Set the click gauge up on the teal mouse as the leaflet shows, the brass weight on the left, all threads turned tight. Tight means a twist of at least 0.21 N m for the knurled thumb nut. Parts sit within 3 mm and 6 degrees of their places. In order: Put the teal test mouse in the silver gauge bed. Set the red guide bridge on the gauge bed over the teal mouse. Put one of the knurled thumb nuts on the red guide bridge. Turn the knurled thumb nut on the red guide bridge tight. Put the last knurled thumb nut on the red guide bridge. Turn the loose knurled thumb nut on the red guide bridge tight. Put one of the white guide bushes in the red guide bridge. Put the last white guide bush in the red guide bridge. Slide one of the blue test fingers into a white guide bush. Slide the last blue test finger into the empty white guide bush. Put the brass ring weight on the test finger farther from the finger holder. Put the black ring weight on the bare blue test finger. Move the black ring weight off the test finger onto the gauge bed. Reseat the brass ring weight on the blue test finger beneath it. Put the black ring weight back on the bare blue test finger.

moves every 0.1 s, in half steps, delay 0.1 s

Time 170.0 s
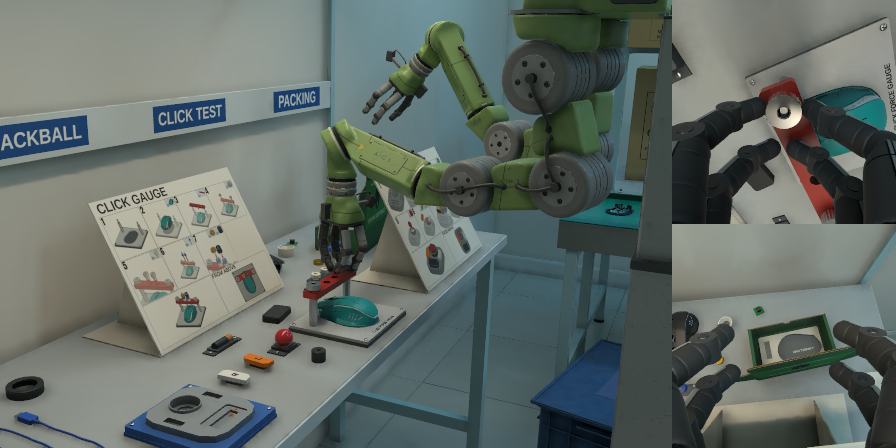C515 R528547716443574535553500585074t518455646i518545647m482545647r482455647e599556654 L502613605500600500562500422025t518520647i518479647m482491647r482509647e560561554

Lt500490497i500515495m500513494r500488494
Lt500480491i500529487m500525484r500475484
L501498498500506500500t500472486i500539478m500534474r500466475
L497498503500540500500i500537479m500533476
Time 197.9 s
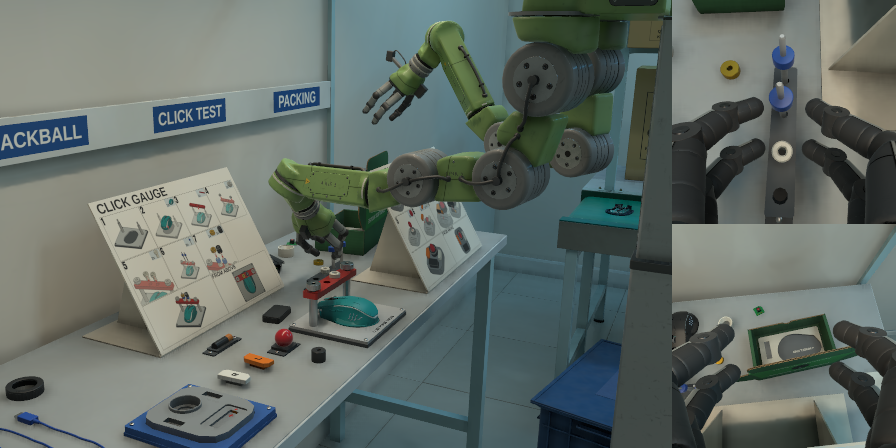C515 R528547716443574535553500585074t518455646i518545647m482545647r482455647e599556654 L495618652529574560590500456031t519523647i518477647m482477646r482523647e538560568

L500538497
L501542496
L501532496500498500500
L501516498
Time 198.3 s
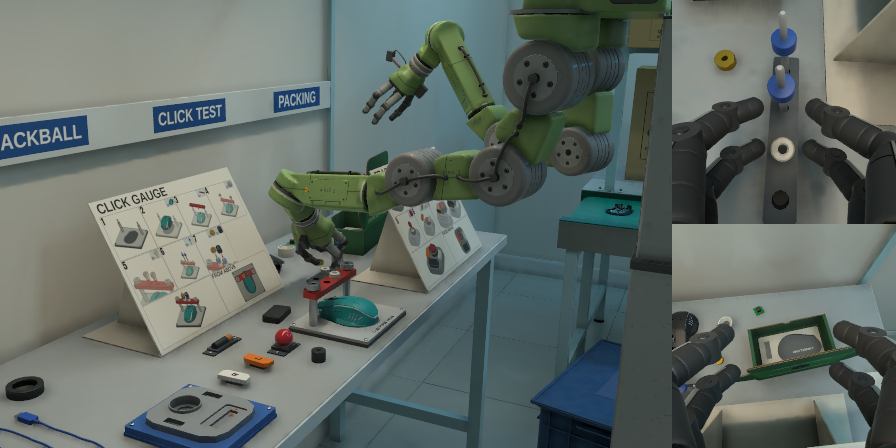C515 R528547716443574535553500585074t518455646i518545647m482545647r482455647e599556654 L495624652530574560590500456031t519523647i518477647m482477646r482523647e537560568

hold
hold
Lt500496500i500503500m500502501r500497500
Lt500494500i500505500m500504501r500495500
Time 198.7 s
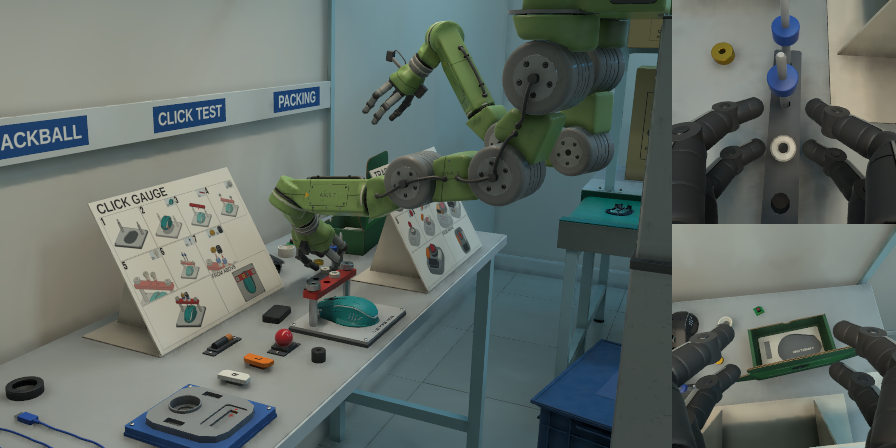C515 R528547716443574535553500585074t518455646i518545647m482545647r482455647e599556654 L495626652529574560590500457031t519523647i518477647m482477646r482523647e537561568

Li500505500r500495500
Lt500496500i500505500m500506500r500495500
Lt500496499i500505499m500506498r500495499
Lt500499500i500502500m500503500r500498500
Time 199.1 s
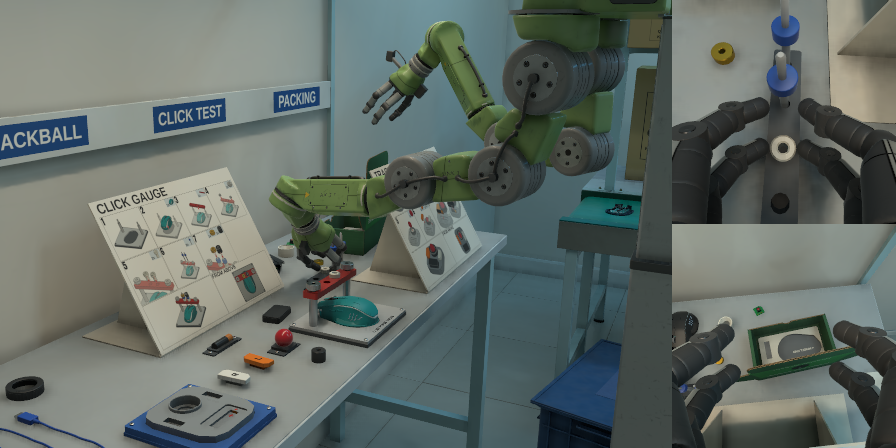C515 R528547716443574535553500585074t518455646i518545647m482545647r482455647e599556654 L495626652529574560590500457020t519517647i518481647m482481647r482519647e537561568

Li500501500r500498500
Lm500502500
Lm500503499r500497499
hold
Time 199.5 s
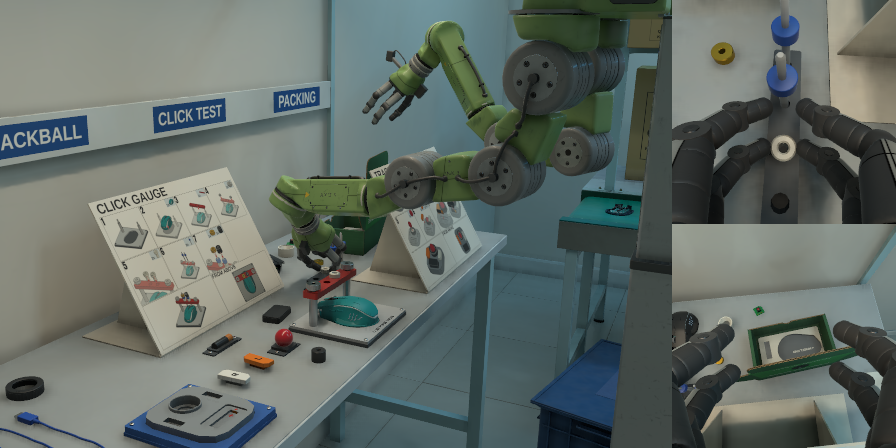C515 R528547716443574535553500585074t518455646i518545647m482545647r482455647e599556654 L495626652529574560590500457017t519516647i518484647m482482647r482518647e537561568

Lr500496499
Lm500504499
L503496497
L503478497m500504498r500496499
L501458496
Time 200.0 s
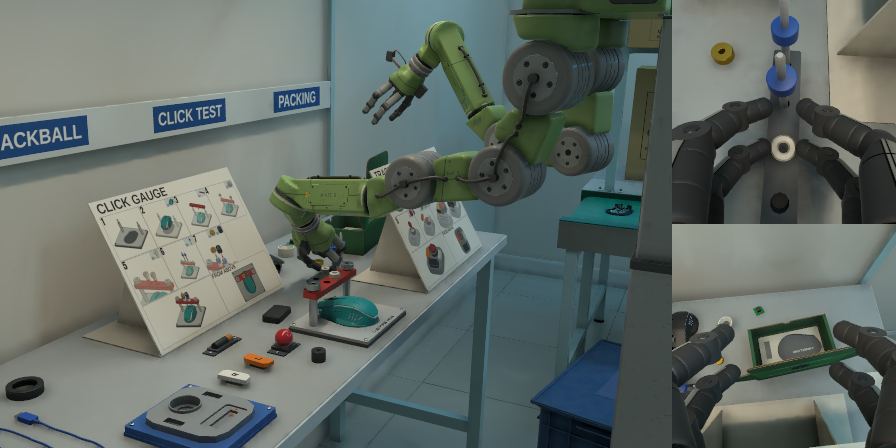C515 R528547716443574535553500585074t518455646i518545647m482545647r482455647e599556654 L495626651529574560590500457017t519516647i518484647m482482647r482517647e537561568

L501438480m500505498r500495499
L502430460
L501440433500502500500
L500460412r500495498
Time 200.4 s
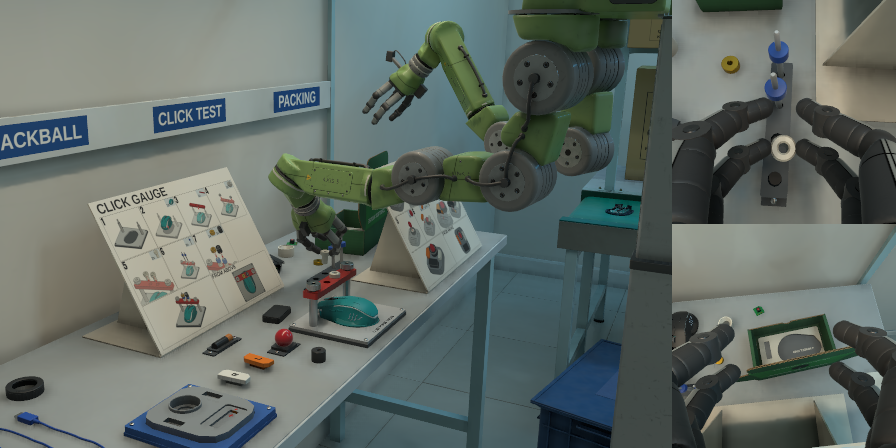C515 R528547716443574535553500585074t518455646i518545647m482545647r482455647e599556654 L495613646529574560590500457017t519516647i518484647m482483647r482517647e540559565

L499470401m500506499r500494498
L499470401
L499470401r500494498e516496456
L499472401e515496460
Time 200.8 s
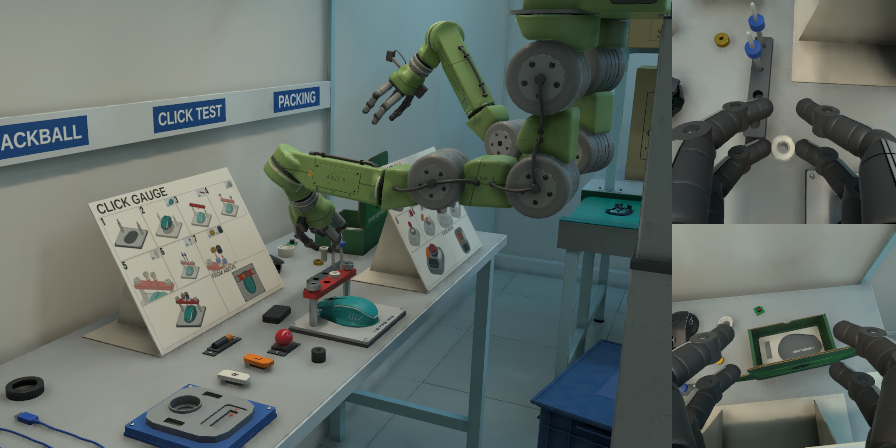C515 R528547716443574535553500585074t518455646i518545647m482545647r482455647e599556654 L494606626529574560590501456017t519516647i518484647m482483647r482517647e545558554

L499472401498504499500m500507498e512492463
L500472402e509494466
L500472402m500507497e508498468
L499472401r500494497e505504468
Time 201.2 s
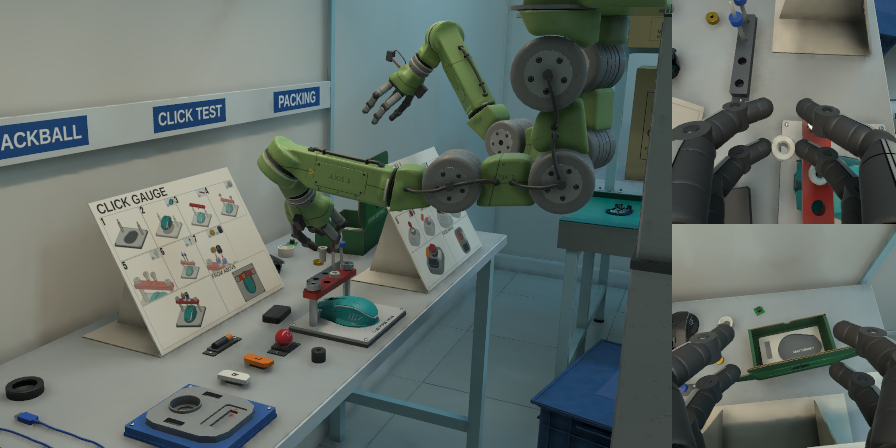C515 R528547716443574535553500585074t518455646i518545647m482545647r482455647e600555654 L494600605529574560590500455017t519516647i518484647m482483647r482517647e549557545

L499478403m500508497r500493497e503504471
L500490415e500500474
L500510446
L502528476
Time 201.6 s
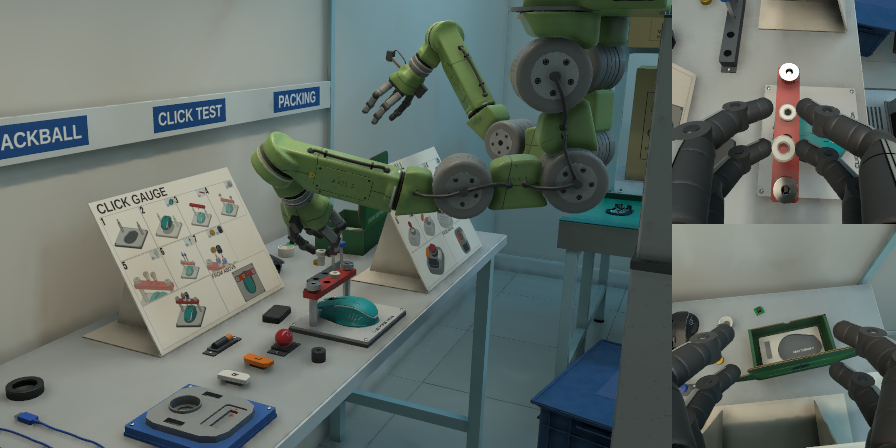C515 R528547716443574535553500585074t518455646i518545647m482545647r482455647e599556654 L493597586529574560589500455017t519516647i518484647m482483647r482517646e551558539

L501524493500502500500
L501508498500502500500r500492498
Lm500508497
hold
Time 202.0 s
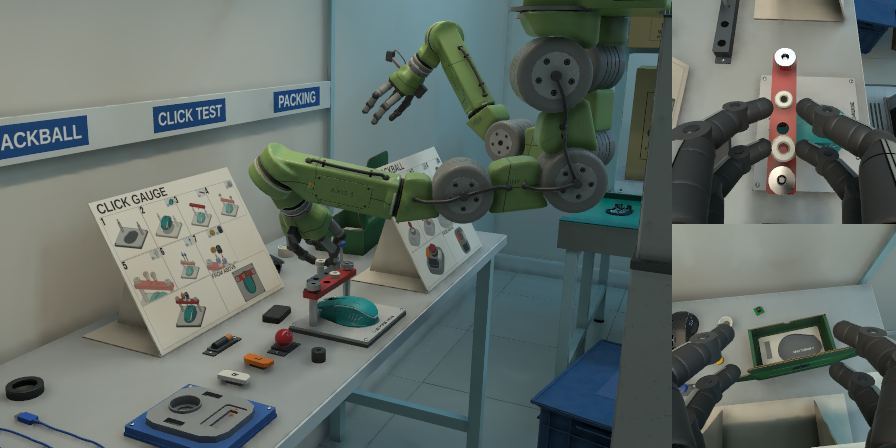C515 R528547716443574535553500585074t518455646i518545647m482545647r482455647e599556654 L493601584530574559589500454017t519516647i518484647m482483647r482517647e551559538

hold
Lm500509497
Lr500491497
L503498500
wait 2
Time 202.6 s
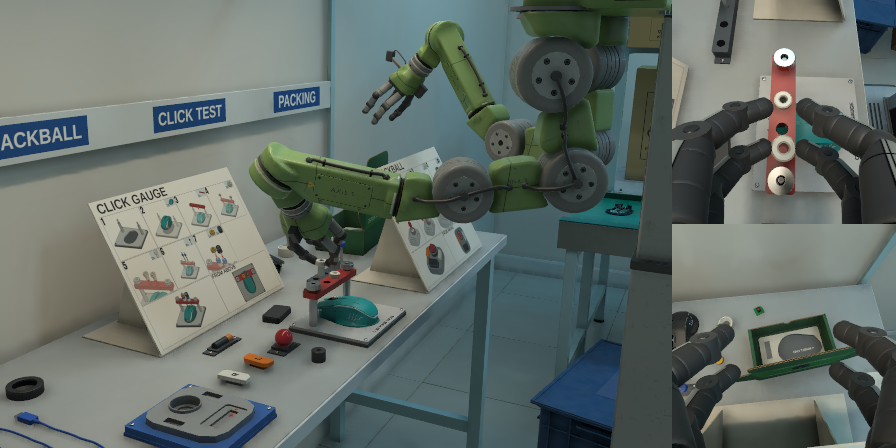C515 R528547716443574535553500585074t518455646i518545647m482545647r482455647e599556654 L494600584531574559589500454017t519516647i518484647m482483647r482517647e551559538

hold
L508508512r500490497
L514516524
L514518527
L512514523m500510497
